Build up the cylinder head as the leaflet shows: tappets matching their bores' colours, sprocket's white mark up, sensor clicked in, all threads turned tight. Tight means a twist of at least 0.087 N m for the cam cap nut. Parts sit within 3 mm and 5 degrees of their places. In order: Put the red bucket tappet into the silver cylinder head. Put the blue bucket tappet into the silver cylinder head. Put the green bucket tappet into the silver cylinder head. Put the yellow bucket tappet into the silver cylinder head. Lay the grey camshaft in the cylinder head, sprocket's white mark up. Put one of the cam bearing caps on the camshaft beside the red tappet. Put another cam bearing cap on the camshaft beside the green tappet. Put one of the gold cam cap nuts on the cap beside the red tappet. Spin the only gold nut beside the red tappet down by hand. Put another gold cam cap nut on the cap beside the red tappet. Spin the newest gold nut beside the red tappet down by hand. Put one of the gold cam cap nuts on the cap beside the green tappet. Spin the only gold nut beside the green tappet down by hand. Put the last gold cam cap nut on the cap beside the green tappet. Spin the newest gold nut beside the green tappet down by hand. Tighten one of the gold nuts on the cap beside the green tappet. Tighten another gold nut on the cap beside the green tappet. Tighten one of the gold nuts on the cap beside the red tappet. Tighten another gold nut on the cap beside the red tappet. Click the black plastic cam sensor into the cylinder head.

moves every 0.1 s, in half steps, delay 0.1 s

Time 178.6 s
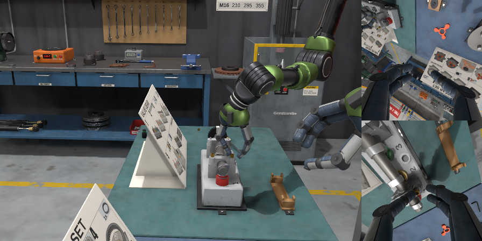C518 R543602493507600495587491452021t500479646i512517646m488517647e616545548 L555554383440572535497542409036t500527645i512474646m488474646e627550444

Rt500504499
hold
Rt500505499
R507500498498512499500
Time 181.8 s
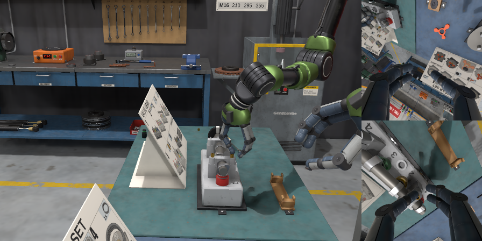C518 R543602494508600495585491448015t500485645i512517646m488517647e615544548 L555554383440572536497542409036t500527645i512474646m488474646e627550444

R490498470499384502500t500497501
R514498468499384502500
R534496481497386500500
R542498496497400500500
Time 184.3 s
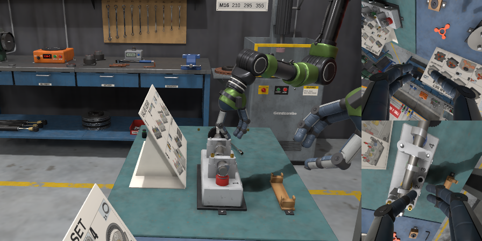C518 R543594514507600502593493535018t500482646i512517646m488517647e627552566 L555554383440572536497542409036t500527645i512474646m488474646e627550444

R487482632502532501500
R485482631502534501500
R486486634502536501500
R486490634502538501500
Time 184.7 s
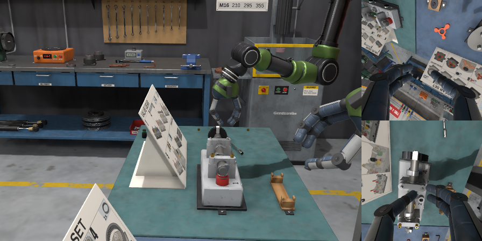C518 R540591537507600500598493516018t500482646i512517646m488517647e631553572 L555554383440572536497542409036t500527645i512474646m488474646e627550444

R486496634500538503500
R484502633500538503500
R487510632502538504500
R485518631503538502500
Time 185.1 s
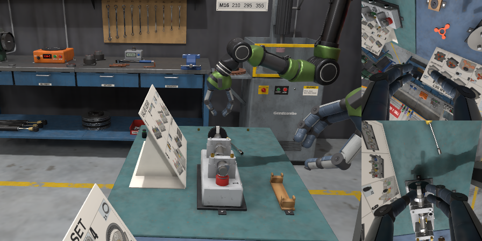C518 R537590560506600498600494493018t500482646i512517646m488517647e634554576 L555554383440572536497542409036t500527645i512474646m488474646e627550443

R487526629503538502500
R485532628503540502500
R486540627503540502500
R487546625503538502500
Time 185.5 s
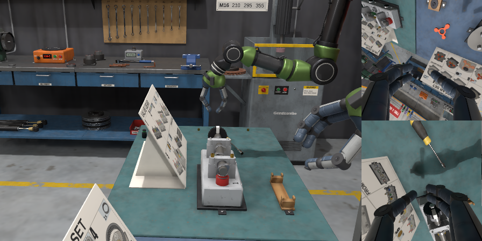C518 R534594583504600498595496470018t500482646i512517646m488517647e633554578 L555554383440572536497542409036t500527645i512474646m488474646e627550443

R487552622502538504500
R487554622502536504500
R488558620503536502500
R487558619503534502500
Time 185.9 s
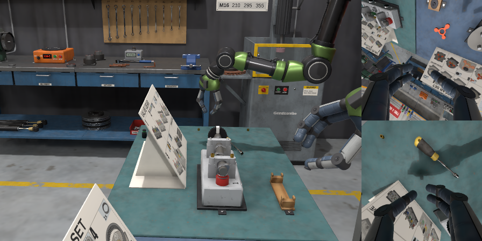C518 R531603604502600498586497449018t500482646i512517646m488517647e630553581 L555554383440572536497542409036t500527645i512474646m488474646e627550443

R487558619503534502500
R485558618503532502500
R486558617503530502500
R486560617503528502500
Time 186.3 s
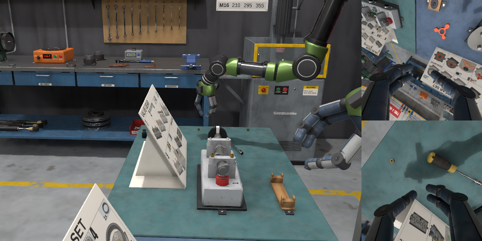C518 R528613625501600498574498432018t500482646i512517646m488517647e622551586 L555554383440572535497542409036t500527645i512474646m488474646e627550443

R488560610502526501500
R488560600502522501500
R490558577502516501500
R494554555502510501500
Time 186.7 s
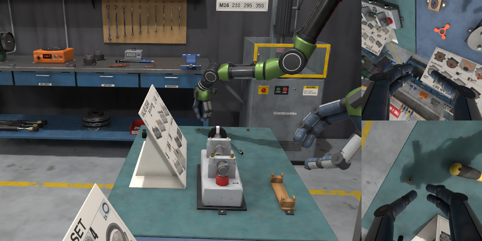C518 R526624645501600499562499421018t500482646i512517646m488517647e612547595 L555554383440572535497542409036t500527645i512474646m488474646e627550443

R497536530
R500516513502502501500
hold
hold
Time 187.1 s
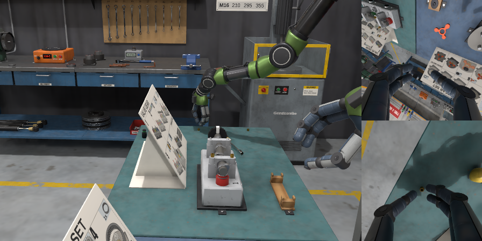C518 R525632652501600499558499419018t500482646i512517646m488517647e605542600 L555554384440572535497542409036t500527645i512474646m488474646e627550443

hold
hold
hold
R500500500
R500500497
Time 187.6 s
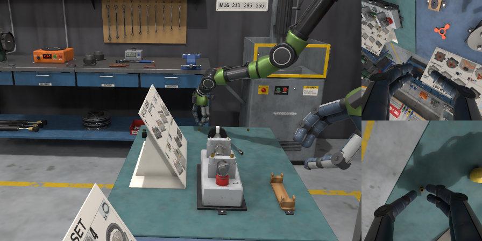C518 R525632652500600500558499419018t500482646i512517646m488517647e605543600 L555554384440572535497542409036t500527645i512474646m488474646e627550444

hold
hold
hold
hold
R502516501
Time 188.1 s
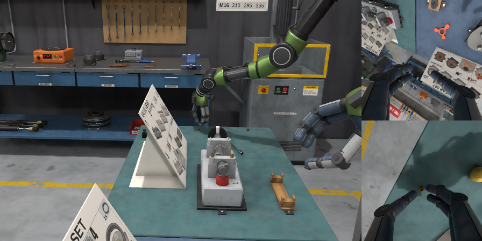C518 R524632652500600500558500419018t500482646i512517646m488517647e605542600 L555554383440572535497542409036t500527645i512474646m488474646e627550443

R502532501500502500500
R502540501
R502534501
R503522500
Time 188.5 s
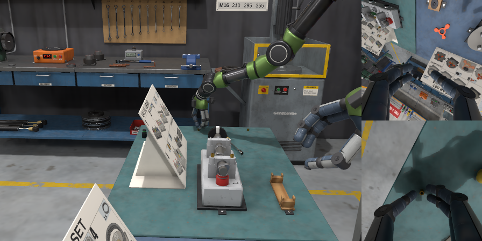C518 R524637652501600500557499418018t500482646i512517646m488517647e602541601 L555554383440572535497542409036t500527645i512474646m488474646e627550443

hold
hold
hold
hold
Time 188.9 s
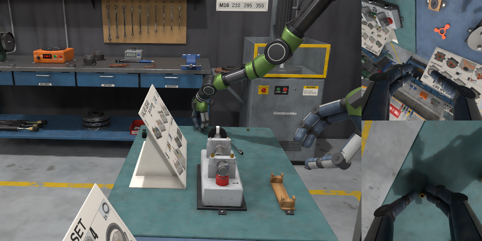C518 R524639652500600500557500418018t500482646i512517646m488517647e600539602 L555554383440572535497542409036t500527645i512474646m488474646e627550444

Rt500504500i500497500m500495500
Rt500505500i500496500
Rt500505500m500494500
Rt500505500i500496500m500494500
Rt500505500i500496500m500494500
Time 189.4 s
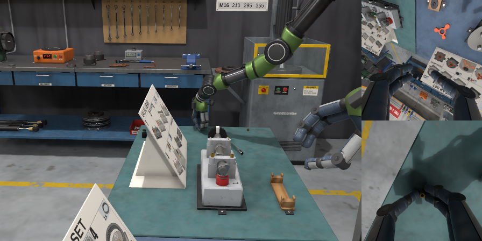C518 R524639652500600500557500418009t500486645i512513646m488512647e600539602 L555554383440572535497542409036t500527645i512474646m488474646e627550444

Rt500505500i500496500m500494500
Rt500500499i500496501m500499500
Rt500499499i500496500
Ri500495500m500500499
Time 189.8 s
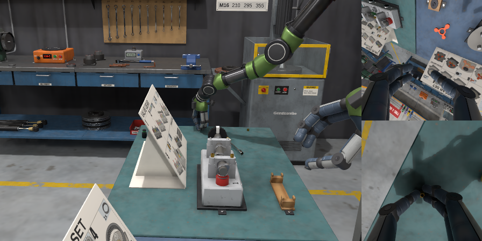C518 R524639652500600500557500418004t500488646i512509647m488509647e600539602 L555554383440572535497542409036t500527645i512474646m488474646e627550443

R504502501t500503499i500499499m500497499
Rt500507498i500498498m500495498
hold
Ri500499499
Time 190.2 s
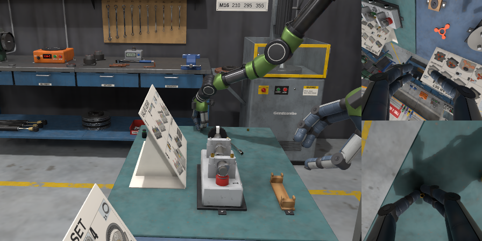C518 R524639652500600500557500418001t500489645i512506645m488509647e600539602 L555554383440572535497542409036t500527645i512474646m488474646e627550443

Rt500504499
hold
hold
R504484491
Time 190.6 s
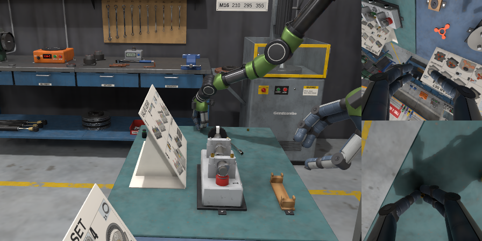C518 R524639652500600500557500418001t500490645i512505645m488509647e600539602 L555554383440572535497542409036t500527645i512474646m488474646e627550443

R503466475500496500500
R503444445502490501500
R504434421502482501500
R505430399500476500500
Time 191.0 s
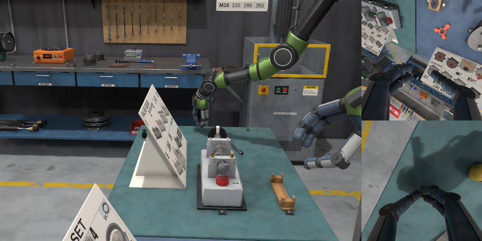C518 R524633646500600500560500420001t500490645i512505645m488510647e606543598 L555553384440572535497542409036t500527645i512474646m488474646e627550443

R504430391498472499500
R503432385498468499500
R501434384498466499500
R501434384498464499500
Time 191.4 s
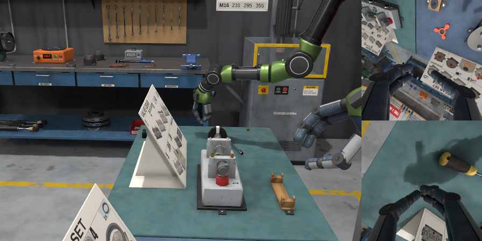C518 R525621627500600500573500431001t500490645i512505645m488510647e617550588 L555554383440572535497542409036t500527645i512474646m488474646e627550443

R501434384497462500500m500493498
R504436384497462500500
R504438384500460500500
R502440382500460500500
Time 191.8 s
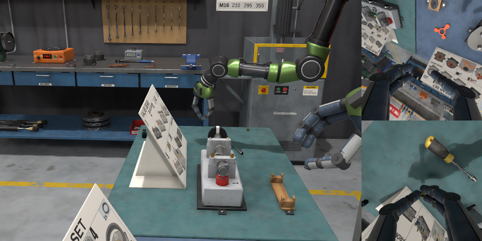C518 R525609607500600500586500449001t500490645i512505645m488510647e625552582 L555554383440572535497542409036t500527645i512474646m488474646e627550443

R502442382498460499500
R502446380497460500500
R503450378498460499500
R501454377498460499500
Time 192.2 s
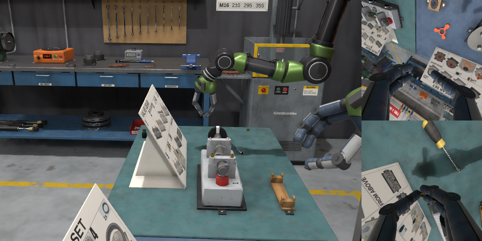C518 R525600586500600501596500472001t500490645i512505645m488510647e628553579 L555554383440572535497542409036t500527645i512474646m488474646e627550443

R503458375498462499500
R503464375497464500500
R504470374497464500500
R502476372497466500500
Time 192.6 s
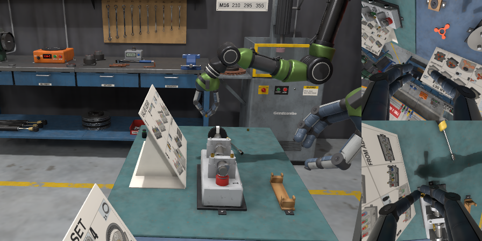C518 R526593563500600501600500494001t500490645i512505645m488510647e628553576 L555554383440572535497542409036t500527645i512474646m488474646e627550443

R502482372498468499500
R501494377498472499500
R503506388498476499500
R503526418499482502500
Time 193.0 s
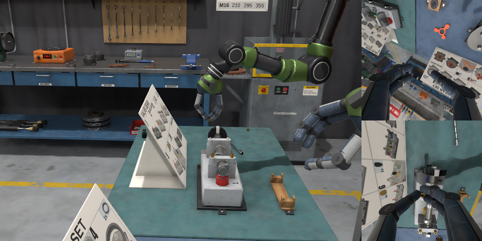C518 R526590541500600501599500513001t500490645i512505645m488510647e624552571 L555554383440572535497542409036t500527645i512474646m488474646e627550443

R504540451499488502500
R503536480
hold
hold
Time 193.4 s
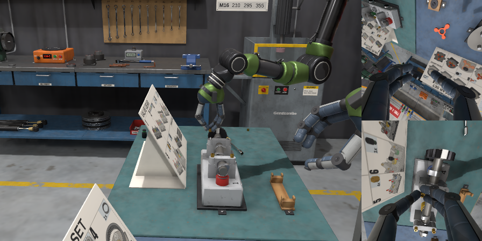C518 R526596532500600501598500520001t500490645i512505645m488510647e623551569 L555554383440572535497542409036t500527645i512474646m488474646e627550444

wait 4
R503498502
hold
hold
R503508502
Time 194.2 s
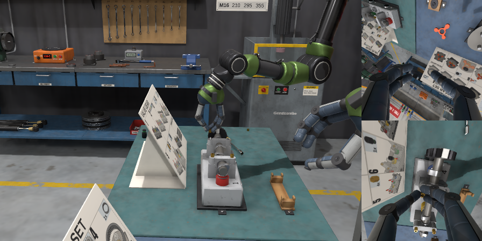C518 R526596532500600500598500520001t500490645i512505645m488510647e623551569 L555554383440572535497542409036t500527645i512474646m488474646e627550444

R505518504
R505524504
R503522502
R503516502
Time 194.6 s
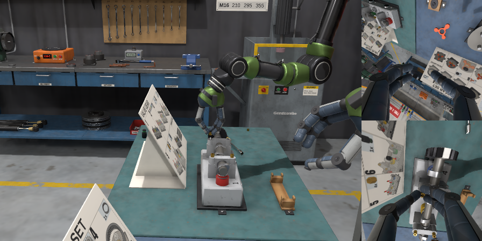C518 R526599532500600500598500520001t500490645i512505645m488510647e623551569 L555554383440572535497542409036t500527645i512474646m488474646e627550444

R503512502
R502508501
R502506501500502500500
R502502501500516500500
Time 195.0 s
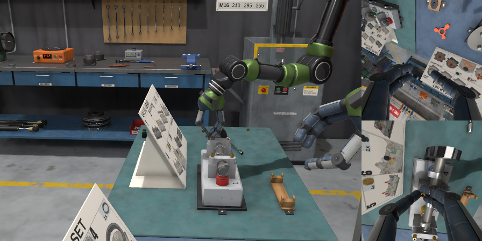C518 R526602532500600500598500520001t500490645i512505645m488510647e624552569 L555554383440572535497542409036t500527645i512474646m488474646e627550444

R504500501500534500500
R504500501500564500500
R506500502500590500500
R506500499500612500500
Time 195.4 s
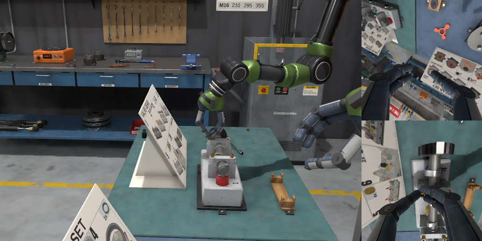C518 R527602532500600500600500495001t500489645i512505645m488509647e623551568 L555554383440572535497542409036t500527645i512474646m488474646e627550444

R506500499500622500500
R506498499500626500500
R506498499502626501500
R506498499503624500500m500496498
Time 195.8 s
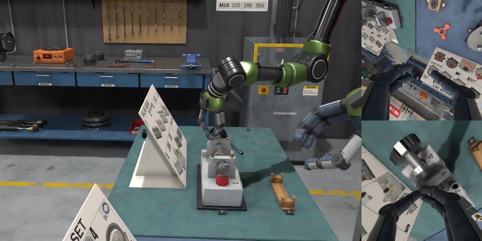C518 R527602532500600499572499430000t500489645i512505645m488507647e617549563 L555554383440572535497542409036t500527645i512474646m488474646e627550444

R507498498501620498500
R507498498501602498500
R506498499501582498500 L503498502
R504496498501550498500
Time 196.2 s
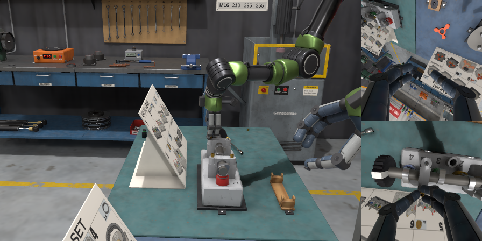C518 R528602532499600500512500401000t500489645i512505645m488507646e607544557 L555554383440572535497542409036t500527645i512474646m488474646e627550444

R502494497
R502494494
hold
hold
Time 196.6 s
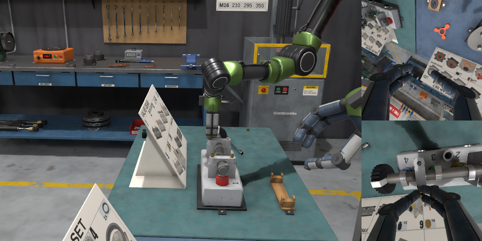C518 R527602531499600501496501400000t500488646i512505645m488506646e603541555 L555554383440572535497542409036t500527645i512474646m488474646e627550444

R502496497
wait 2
R504500501t500505498i500501501m500499500
R505502504t500501499i500505502m500505501
R505504504t500496499i500510501m500510501
R507502500497496498500t500494500i500511501m500511501
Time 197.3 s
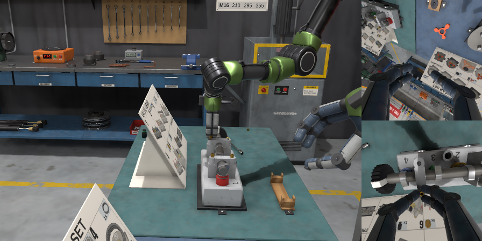C518 R528602531499600501496501400002t500488646i512507646m488507646e603541555 L555554383440572535497542409036t500527645i512474646m488474646e627550444

R522500491488476499500t500494500m500510501
R536498485481454499500m500505500
R536498492484438498500t500499500m500502500
R522498504491430498500
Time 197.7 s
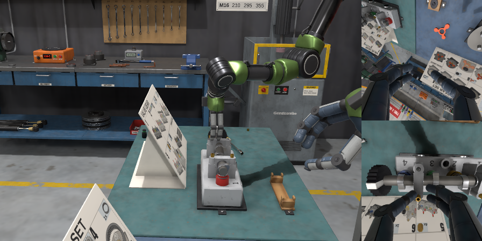C518 R531602529501600494512494401018t500481646i512517647m488517646e607544557 L555554383440572536497542409036t500527645i512474646m488474646e627550444

R497498520496416499500
R477500528498400499500
R466500519500390500500
R464498501500386503500
